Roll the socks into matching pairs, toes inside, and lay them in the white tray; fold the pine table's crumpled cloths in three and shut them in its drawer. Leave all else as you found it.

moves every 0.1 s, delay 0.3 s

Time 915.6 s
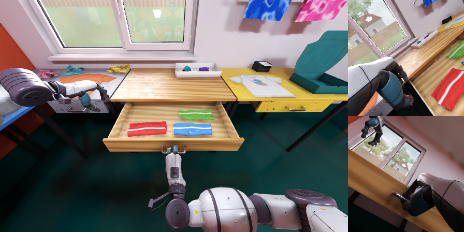C542 R495635331501554584501416554000t523552652i534564653m507561653e610622267 L409585370508595529474531408046t521476653i530408655m506409654e327551238 E500542

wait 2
R499496499
R499496503
R499496509
R499496516t504532484i495483491
R500495522i495484492
R500495526
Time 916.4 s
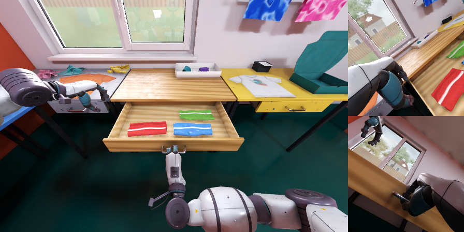C542 R494636332501554584501416554000t522552652i534562653m507559652e610622267 L409585370508595530474531408046t521476653i530408655m506409654e327551238 E500542

R500496528
R500497529i494486492
R500497529i493486493
R501498528
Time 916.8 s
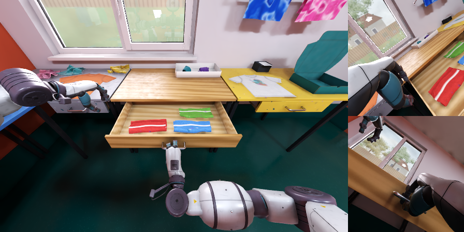C542 R494636342501553585500415553000t522553652i536560652m507559652e610621270 L409585370508595530474531408046t521476653i530408655m506409654e327551238 E500542

R501498528t505531485i497483492
R501498529i502481491
R501499529
R501499529
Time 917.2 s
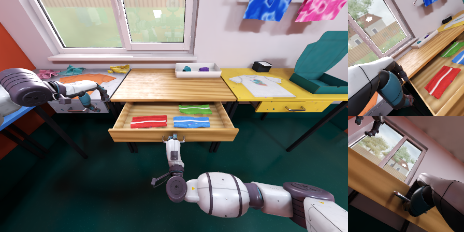C542 R494636353501553585500415553000t519552652i525564653m507559652e608620273 L409585370508595530474531408046t521476653i530408655m506409654e327551238 E500542

R501499529
R501498529
R501499529
R501499528
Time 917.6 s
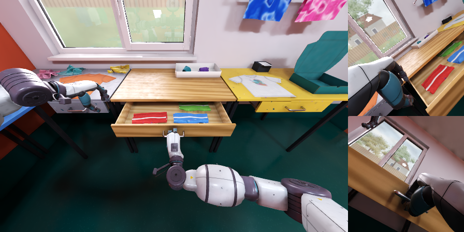C542 R494637364501553585500415553000t520553652i530562653m507559652e607619275 L409585370508595530474531408046t521476653i530408655m506409654e327551238 E500542

R501500528
R501500529
R501500529
R501501529
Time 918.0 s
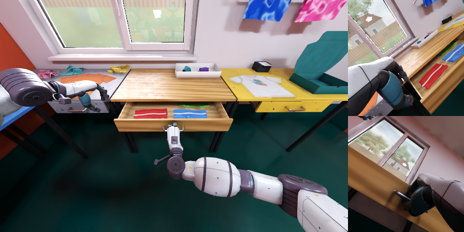C542 R494637375501553585500415553000t520553652i531562653m507559652e605618278 L409585370508595530474531408046t521476653i530408655m506409654e327551238 E500542

R502501529
R502502529
R502502529499500500500
R502502529
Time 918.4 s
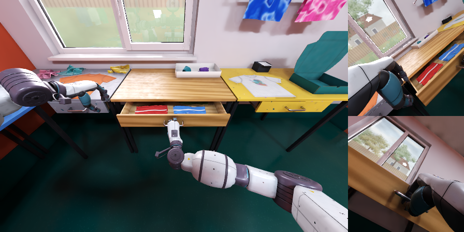C542 R495637386501553585500415553000t520553651i531562653m507559652e602617282 L409585370508595530474531408046t521476653i530408655m506409654e327551238 E500542

R502502530
R502503529
R502503528
R501503526
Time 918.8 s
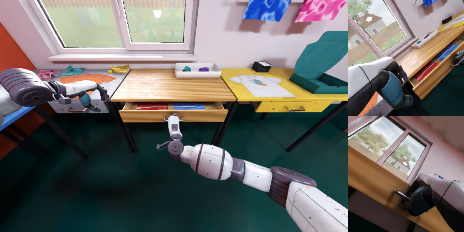C542 R495637397501554584500416554000t520553651i531562653m507559652e598616285 L409585370508595530474531408046t521476653i530408655m506409654e327551239 E500542

R501503522i498482491
R501503517
R502503512
R501502507
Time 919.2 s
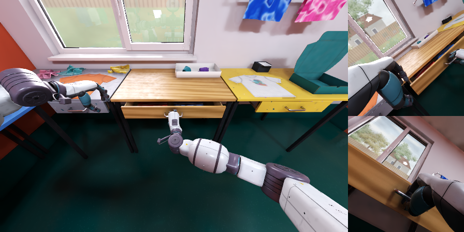C542 R495638406501553584500416553000t520553651i531562653m507559652e595616288 L409585370508595530474531408046t521476653i530408655m506409654e327551239 E500542

hold
Rt505528486i498485492m499495497
Rt503521490i498489494m499497498
Rt502514494i498495497m499500500
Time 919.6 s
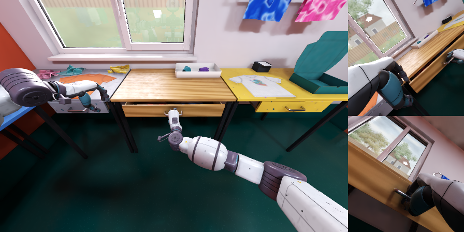C542 R495638409501553584500416553000t521554651i531562653m507559652e594615289 L409585370508595530474531408046t521476653i530408655m506409654e327551238 E500542

R501501503t501506497i497500500m499502502
R501501505t500499500i499503502m499504503
R502501507t500496500i500505502m499505502
R502501508t500496500i501506502m499505502
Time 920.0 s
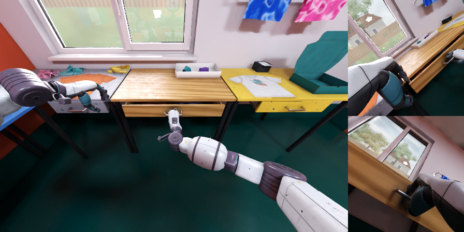C542 R495638409501554584500416554000t520553651i532563653m505560652e594615289 L409585370508595530474531408046t521476653i530408655m506409654e327551238 E500542

R502500508
R501500508t500499500
R501500508t501506498i500501500m500501500e498496505
R501500508t503520493i499492496m501496498
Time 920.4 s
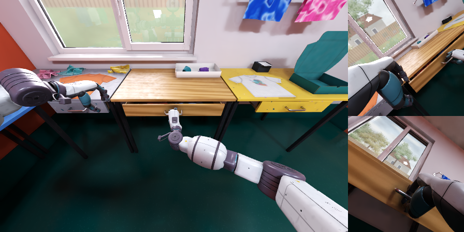C542 R495638411501554584500416554000t520549651i531564653m505562653e593615289 L409585370508595530474531408046t521476653i530408655m506409654e327551238 E500542

R501500508t505531486i499484492m501492496
R501501508t503524489i499488494m501495497
R501501508t502514494i497494498m501498499
R502502508t501509496m501498499
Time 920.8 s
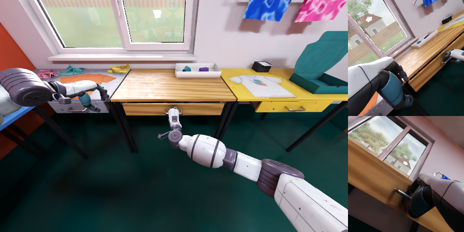C542 R495638413501553585500415553000t520555650i534562652m505560652e592614291 L409585370508595530474531408046t521476653i530408655m506409654e327551238 E500542

R501501508t504521490i495486494m501493497
R501500509i496484492
R501501509
R501501508
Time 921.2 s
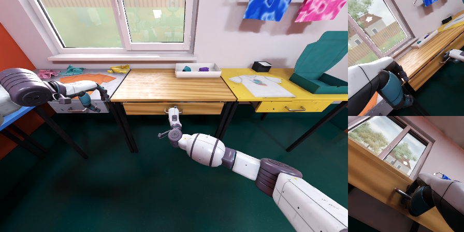C542 R495638415501553585500415553000t520561648i533562652m505560652e591614291 L409585370508595530474531408046t521476653i530408655m506409654e327551238 E500542

R501499508i494491496
R501499508m502495497
R501499508t504519491i494490495
R501499507i495487493m502494497
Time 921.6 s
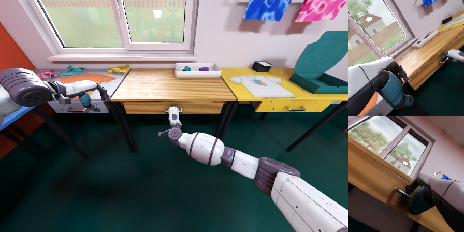C542 R495638417501553585500415553000t521564647i535557651m504558651e590614292 L409585370508595530474531408046t521476653i530408655m506409654e327551238 E500542

R501499507i495486492
R501498506i496484492e500494505
R501498505m502492496
R501498504
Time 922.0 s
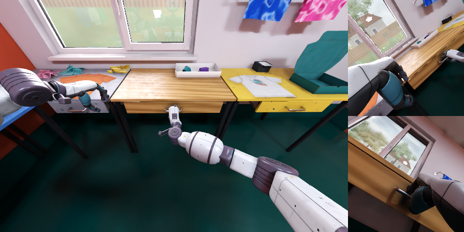C542 R495639420501553585501415553000t520565647i532560652m505559652e588614293 L409585370508595530474531408046t521476653i530408655m506409654e327551238 E500542

Ri497482491m502491495
hold
hold
R500497501t502509496i498491496m501496498
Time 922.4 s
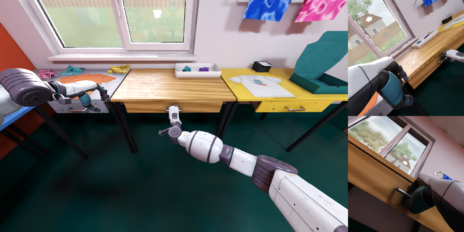C542 R495639420502553585501415553000t521565647i533560652m506559653e588613293 L409585370508595530474531408046t521476653i530408655m506409654e327551238 E500542

R500497500t499500500i499500500m499500500
R500496498i499501500m500501500
R500495497500499500500t499499500i499501500m500501500
R500494496t500498500i499501500m500501500
R500493495t500497500i499501500m500502500
R500492494t499492501i500506500m500506500
R500491494t500479504i499514502m499512502
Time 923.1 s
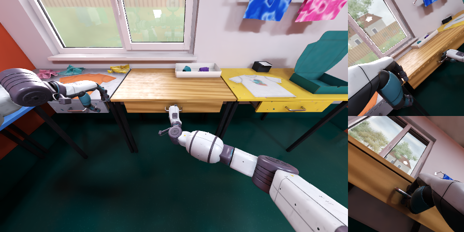C542 R495638420501553585500415553000t520565647i533562653m505560653e589613293 L409585370508595529474531408046t521476653i530408655m506409654e327551238 E500542

R499491494t500467505i500522502m499514502
R499490493t500455507i498527504m499515503
R500491492t500462506i500521503m498519503
R501497495t500485501i500517502m501517501
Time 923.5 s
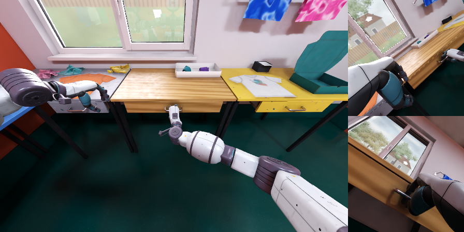C542 R496638418501553585500415553000t520564645i532564651m505562651e590613292 L409585370508595529474531408046t521476653i530408655m506409654e327551238 E500542

R501499498t500498501i499514501m502514501
R501499498t500501501i498512500
R501499499t500502501i497511500
Rt501502500
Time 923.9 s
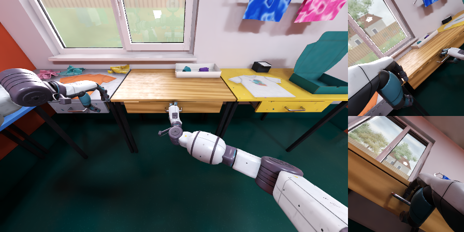C542 R495635416500553585500415553043t520523652i532588655m504586654e592613292 L409585370508595530474531408046t521476653i530408655m506409654e327551238 E500542

Ri498507500
Rt501501501i498505500m500499500
Ri499505500
Ri500504500
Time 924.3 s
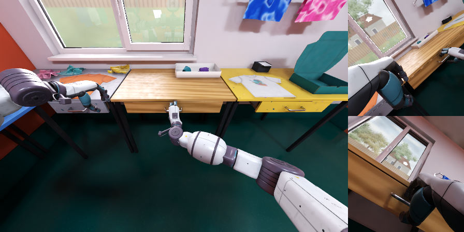C542 R495634415500553585500415553046t521525653i528594654m506591655e592613292 L409585370508595530474531408046t521476653i530408655m506409654e327551238 E500542

R501500501t500497500i500507501m500503500 Lt500501500m500499500
R501497497t500494500i500511501m500507500 Lt500504500i500496500m500495500
R501493491t500490499i501516500m500510499e506498499 Lt500508500i500493500m500492500
R500489484t500489500i501519499m500511500e510498497 Lt500510500i500490500m500490500
R500486477t500489500i501513499m500511500e512498495 Lt500511500i500489500m500490500
R503484472499500500500t501489500i501505500m500511500e517498492 Lt500511500i500489500m500489500
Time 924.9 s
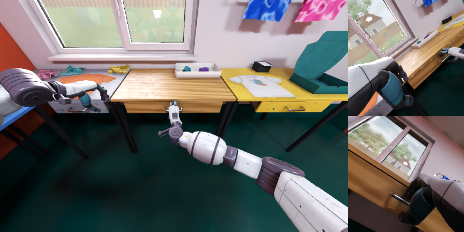C542 R495633415500553585500415553051t521523654i528596654m506593655e593613291 L409585370508595530474531408049t521477653i530408655m506407655e327551238 E500542

R506482469498499500500t501489500i501502501m500511500e522497490 Lt500511500i500489500m500489500
R510482468496498500500t500488500i500504501m500511500e525495489 Lt500512500i500489500m500489500
R513482469496498500500e527492489 Lt500510500i500491500m500491500
R515482471496498500500i500502500e528490489
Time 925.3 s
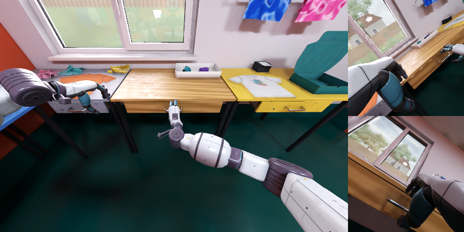C542 R496627404500554584500416554083t521508653i530615654m505609655e600612288 L409585370508595530474531408078t521491654i530393655m506393655e327551238 E500542

R516483473496498500500e527488489
R518482474495498500500e528486489
R520482475495498500500e529484489
R523482476495498499500
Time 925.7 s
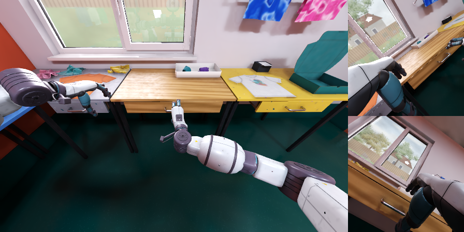C542 R501620391498559581498419559100t521498653i530618655m505618655e612607283 L409585370508595530474531408100t521502654i530382655m505382655e327551238 E500542

R526481477495498499500
R528482478494498500500
R529482480494498500500e533474484
R529483483494498499500e533470485
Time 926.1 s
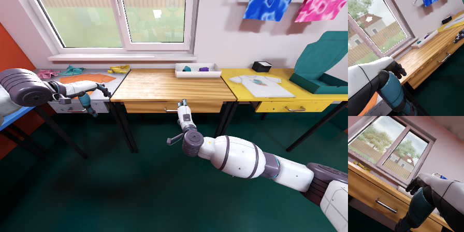C542 R510612380496564577496423564100t521498653i530618655m505618655e624601278 L409585370508595530474531408100t521503654i530382655m505382655e327551238 E500542

R530483486494497499500e531469484
R530483489493497500500e530470482
R531483490493498500500e529469481
R531484491494498499500e528467480
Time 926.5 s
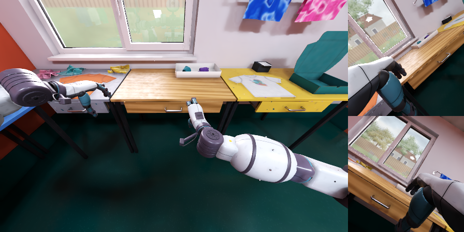C542 R522606372494571571493429570100t521498653i530618655m505618655e638589271 L409585370508595530474531408100t521503654i530382655m505382655e327551238 E500542

R532484492494498499500
R534484493493498499500
R534485494493498499500
R533487496493498499500
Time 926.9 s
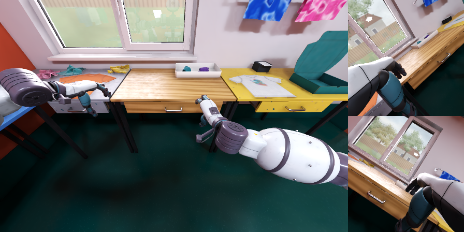C542 R533600367492576565491435575100t521498653i530618655m505618655e647579264 L409585370508595530474531408100t521503654i530382655m505382655e327551238 E500542

R530488498494498499500
R524491499495498499500
R517493500496499500500e509481488
R509496500
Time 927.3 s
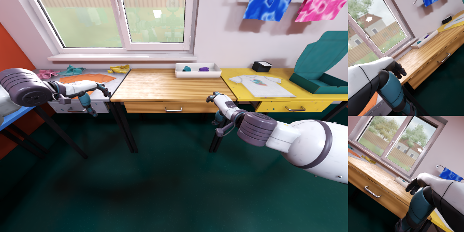C542 R549593364491583556488444582100t521498653i530618655m505618655e658564251 L409585370508595530474531408100t521503654i530382655m505382655e327551238 E500542

hold
hold
hold
R499505502501500500500
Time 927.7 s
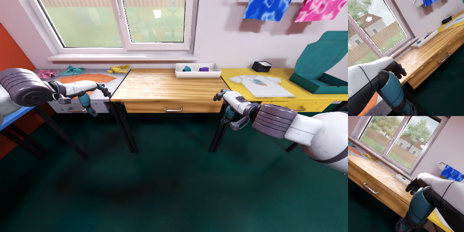C542 R555591364491585552486447584100t521498653i530618655m505618655e661558248 L409585370508595530474531408100t521503654i530382655m505382655e327551238 E500542

R498511505503500500500
R497518508504501500500
R496522511505502501500
R495525513506502501500
